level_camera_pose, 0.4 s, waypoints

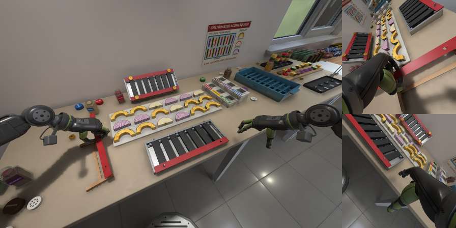R 361 449 316, -1 100 -2, -71 1 71, 96, tips 15 -12 123, 24 105 124, 6 106 125, -10 41 66, -22 39 59. L -322 470 319, -1 100 -1, -84 -1 -55, 10, tips 18 -28 107, 18 -62 106, 6 -44 68, -10 -40 61, -21 -40 55. Base. Head 0 44. Camera 513, 0 70 72, 100 0 0
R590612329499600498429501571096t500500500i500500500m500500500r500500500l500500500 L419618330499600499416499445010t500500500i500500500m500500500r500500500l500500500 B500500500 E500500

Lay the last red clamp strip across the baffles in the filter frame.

L420612330499600499416499445000t501493496i501507498m500500497r500499497l500500497
